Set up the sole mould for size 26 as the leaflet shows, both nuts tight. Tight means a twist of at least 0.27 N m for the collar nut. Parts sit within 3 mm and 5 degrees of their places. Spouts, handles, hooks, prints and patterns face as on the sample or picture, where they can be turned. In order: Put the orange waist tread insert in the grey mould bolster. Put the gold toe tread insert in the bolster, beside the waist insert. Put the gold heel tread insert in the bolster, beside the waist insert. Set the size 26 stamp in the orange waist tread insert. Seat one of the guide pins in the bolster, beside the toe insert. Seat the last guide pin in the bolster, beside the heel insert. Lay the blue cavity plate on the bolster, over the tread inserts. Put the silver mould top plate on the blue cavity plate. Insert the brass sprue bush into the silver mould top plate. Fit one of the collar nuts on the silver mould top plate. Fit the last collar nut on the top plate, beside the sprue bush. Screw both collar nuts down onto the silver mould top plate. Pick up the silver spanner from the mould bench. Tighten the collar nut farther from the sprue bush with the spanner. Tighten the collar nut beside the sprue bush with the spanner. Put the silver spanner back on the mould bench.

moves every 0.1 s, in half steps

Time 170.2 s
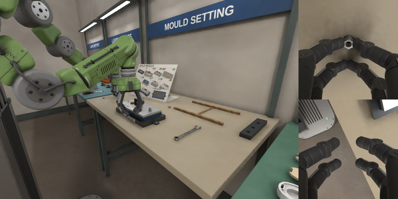C517 R475555392499600500596501526022t518481647i518519647m482519647r482481647e425517339 L426577550500600500567500575007t518512646i518488646m482494645r482504645e395508479

Lr500480489
Lt500485493
L500496498
L500482496
L499466492500494500500
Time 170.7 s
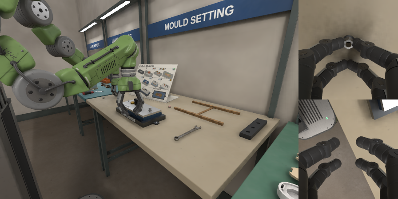C517 R475555392499600500596501526022t518481647i518519647m482519647r482481647e425517339 L426576550500600500567500575007t518512646i518488646m482494645r482504645e395508479

L506454477500476500500
L514450460500456500500
L523458442500436500500
L527470429500420500500
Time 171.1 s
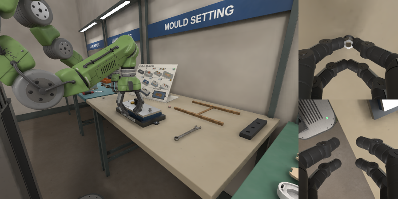C517 R475555392499600500596501526022t518481647i518519647m482519647r482481647e425517339 L428567543500600501543499590007t518512646i518488646m482494645r482504645e395512473

L531480421498410500500
L533482419498406500500
L532482417498404500500
L532482417498406500500
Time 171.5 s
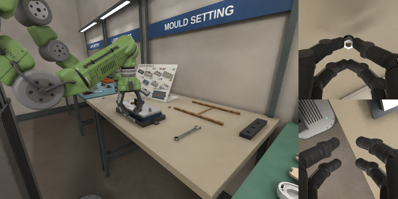C517 R475555392499600500596501526022t518481647i518519647m482519647r482481647e425517339 L435563527500600501479499598007t518512646i518488646m482494645r482504645e395518463

L532484417498406500500
L532484417498404500500
L532484415498404500500
L532484417498404500500
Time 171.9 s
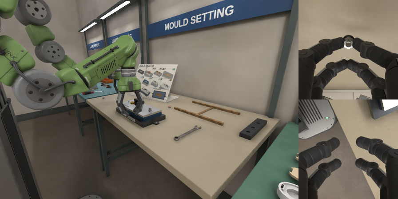C517 R475555392499600500596501526022t518481647i518519647m482519647r482481647e425517339 L441560510500600501422499563007t518512646i518488646m482494645r482504645e395522453

L532484417498404500500
L530484417498404500500
L531484419498406500500
L531482419498406500500
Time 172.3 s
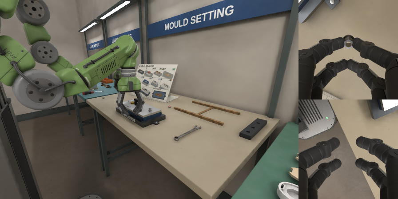C517 R475555392499600500596501526022t518481647i518519647m482519647r482481647e425517339 L448557493499600500400499500007t518512646i518488646m482494645r482504645e394522445

L531484419500406498500
L529486423500410498500
Re500502500 L524494433498422498500e496486474
L519504446498436500500e498492480
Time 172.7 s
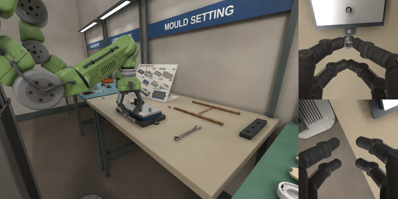C517 R475555392499600500596501526022t518481647i518519647m482519647r482481647e425517339 L454554478500600500419500442007t518512646i518488646m482494645r482504645e393519439

L513520463498454500500e497504486
L508528477500474500500e497512490
L503520490500488498500e497508494
Le498504498
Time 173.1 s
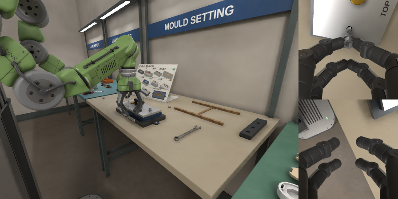C517 R475555392499600500596501526022t518481647i518519647m482519647r482481647e425517339 L456558472499600500434500425007t518512646i518488646m482494645r482504645e392520436

hold
hold
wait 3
L498500500
hold
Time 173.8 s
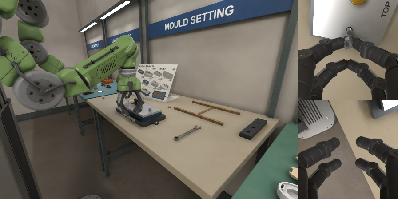C517 R475555392499600500596501526022t518481647i518519647m482519647r482481647e425517339 L456559472500600500434500425007t518512646i518488646m482494645r482504645e392520436

hold
L500498500
hold
L504500496
L509504487
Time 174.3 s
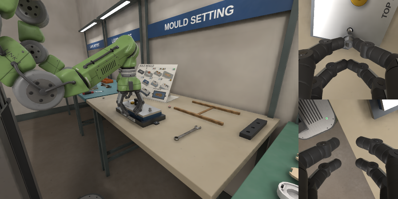C517 R475555392499600500596501526022t518481647i518519647m482519647r482481647e425517339 L457559472500600500434500425007t518512646i518488646m482494645r482504645e393520436

L511504485
hold
hold
hold
L498504498
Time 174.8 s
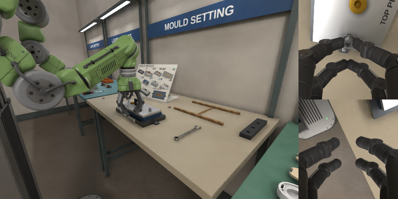C517 R475555392499600500596501526022t518481647i518519647m482519647r482481647e425517339 L458559471500600500434500425007t518512646i518488646m482494645r482504645e393521436

L498510498
L500510498
hold
hold
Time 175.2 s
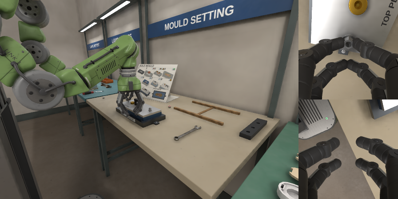C517 R475555392499600500596501526022t518481647i518519647m482519647r482481647e425517339 L458561470500600500434500425007t518512646i518488646m482494645r482504645e393522436

hold
L498504500
L498508500
L498508498
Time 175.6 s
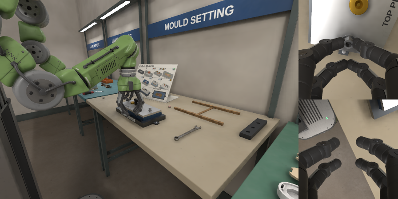C517 R475555392499600500596501526022t518481647i518519647m482519647r482481647e425517339 L458562471500600500434500425007t518512646i518488646m482494645r482504645e393522436

hold
hold
hold
L504498504500542500500t500478488i500531483m500529482r500471481
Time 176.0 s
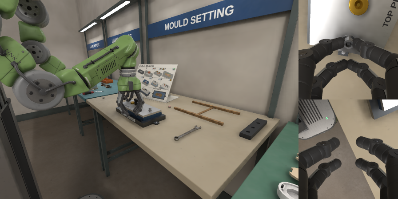C517 R475555392499600500596501526022t518481647i518519647m482519647r482481647e425517339 L458563470500600500433500426007t518511646i518488646m482494645r482504645e393522436

L511498507500586500500t500475485i500535479m500533478r500468477
L513498507500606500500t500474485r500467477
L515498505500606500500
L516498500500608500500
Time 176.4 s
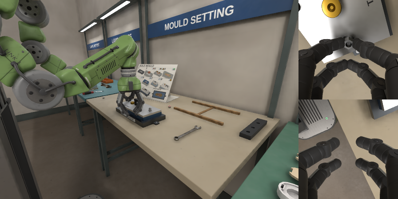C517 R475555392499600500596501526022t518481647i518519647m482519647r482481647e425517339 L461563472499600500400499491006t518511646i518489646m482495645r482504645e395520437

L516498499500608500500
L516498495500606500500
L513498493500606498500
L513498489500608498500
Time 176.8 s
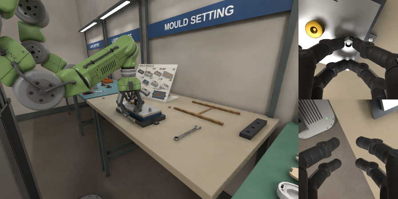C517 R475555392499600500596501526022t518481647i518519647m482519647r482481647e425517339 L464563471500600500422500563006t518511646i518489646m482495645r482504645e397517437

L511498487500608500500
L507498485502606500500
L504498484500600498500
Re500502500 L503498490500564500500e498484496
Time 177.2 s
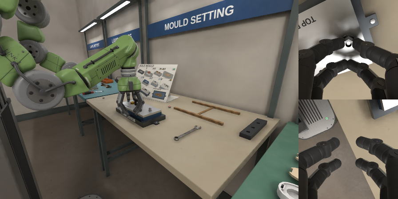C517 R475555392499600500596501526022t518481647i518519647m482519647r482481647e425517339 L466563468500600500484500599006t518511646i518489646m482495645r482504645e397515436

L499498494500526500500
L500498498
hold
R500500500500498500500 Lt500480490i500527486m500526485r500474484
R503500506500486500500 Lt500493497i500510496m500509496r500490496
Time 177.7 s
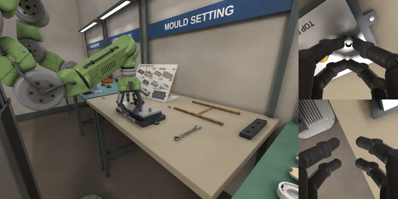C517 R475555392499600500596501527022t518481647i518519647m482519647r482481647e425517340 L466563468500600500489500599006t519511646i518489646m482494645r482504645e397513436

R507498515500470500500 L500498498500498500500t500501500i500499500m500499500r500501500
R515498529500454500500 Lt500501500
R520498538500440500500 L498500500500498500500t500501500i500499500m500499500r500501500
R517498535500428500500 L498500500t500501499i500498499m500499499r500502499
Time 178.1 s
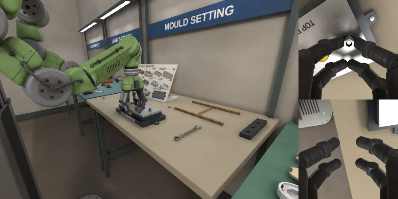C517 R478555397499600499584501555022t518481647i518519647m482519647r482481647e429516344 L466563468500600500488500599011t519514646i518487647m482492646r482506646e397513436

R513498529502418500500 Lt500505500i500495500m500493500r500507500
R506498522502412500500 Lt500506500i500494500m500492500r500510500
R504498518502410498500 Lt500503500i500497500m500492501r500509501
R503498516500410498500 Li500499500m500495501r500506501
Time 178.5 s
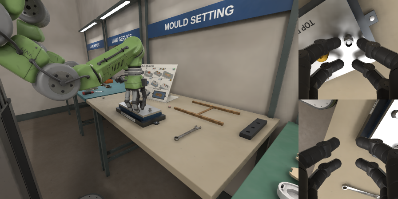C517 R480555403499600500537501593022t518481647i518519647m482519647r482481647e432513347 L466563468500600500487500599021t519519646i518482646m482485646r482515646e397513436

R503498514500410500500 Lt500499500
R503498512500410500500
R501498510502410500500 Lr500501500
R499498508502410500500
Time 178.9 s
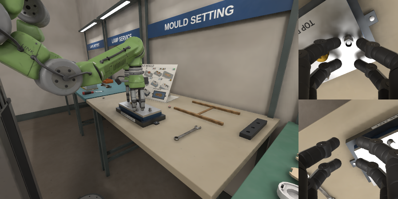C517 R481555405500600499473500596022t518481647i518519647m482519647r482481647e433510348 L466563468500600500487500599021t519518646i518482646m482483646r482518647e397513436

R499498506500410500500
R499498506500410500500
R499498508500410500500
R501498512500410500500
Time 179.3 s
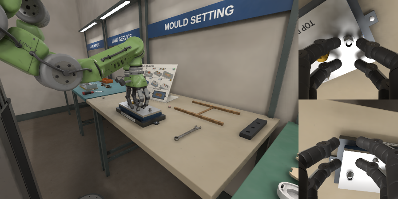C517 R481554407500600499420500561022t518481647i518519647m482519647r482481647e434507349 L466563468500600500487500599020t519518646i518482646m482482646r482518647e397513436

R503498514500410500500
R507498515502410500500
R507498515502410500500
R509498515500410498500e511500513
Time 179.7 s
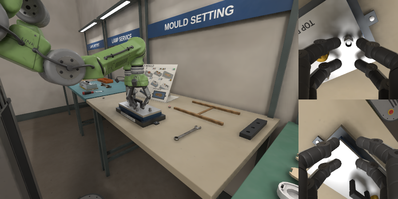C517 R483554410500600500400500501022t518481647i518519647m482519647r482481647e435504351 L466563468500600500487500599020t519518646i518482646m482482646r482518647e397513436

R509500515500410498500e511506515
R509498515500410500500
R511496515500410500500e511492515
R511498515500410500500e511496515
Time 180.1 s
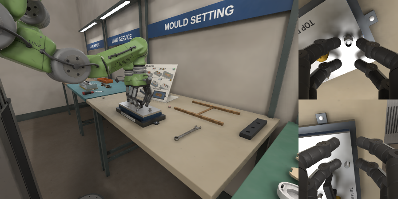C517 R485554414500600500420500440022t518481647i518519647m482519647r482481647e438504355 L466563468500600500487500599020t519518646i518482646m482482646r482518647e397514436

R511500513500410500500e511498515
R511498515502410500500e513498515
R511498515502410500500e511498515
R511498515500412500500e511496515
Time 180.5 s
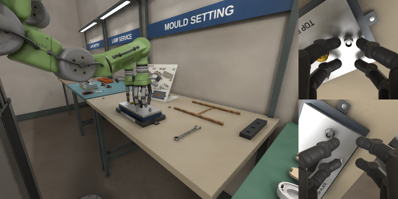C517 R488554417500600500472500404022t518481647i518519647m482519647r482481647e440504358 L466563468500600500487500599020t519518646i518482646m482482646r482518647e397514436

R509498513500416500500e511498515
R507502511500426500500e509500513
R505506512500440500500
R503510508500456500500
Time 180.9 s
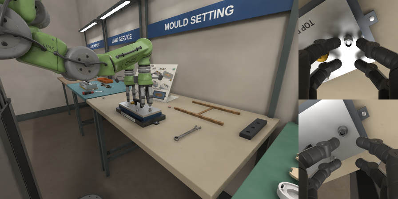C517 R490555420499600499525500403022t518481647i518519647m482519647r482481647e443503361 L466563468500600500487500599020t519518646i518482646m482482646r482518647e397514436

R503512506502468498500
R500510502
R500502500500494500500
R500498498500500500500
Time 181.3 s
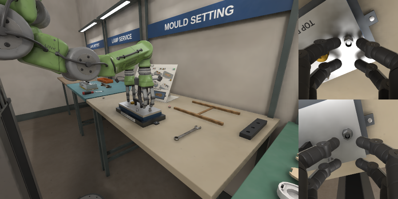C517 R490557421500600500539500408022t518481647i518519647m482519647r482481647e443503361 L466563468500600500487500599020t519518646i518482646m482482646r482518647e397514436

hold
R498500498
R498502498t500501500i500498500m500499500r500501500 L498498500500492500500
R500512500i500499500 L495496507500452500500
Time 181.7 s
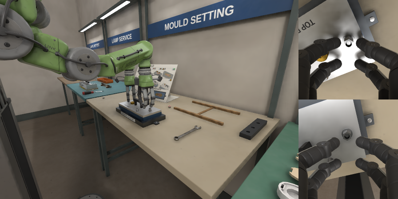C517 R491557421500600500539500408021t518481647i518518647m482518647r482481647e443503361 L466563468500600500482500598020t519518646i518482646m482482646r482518647e397514436

R500522502 L491496513500410500500
R500526502 L489498515500386500500
R500524500 L487500513500380500500e496508504
R500516498 L485498509500380500500
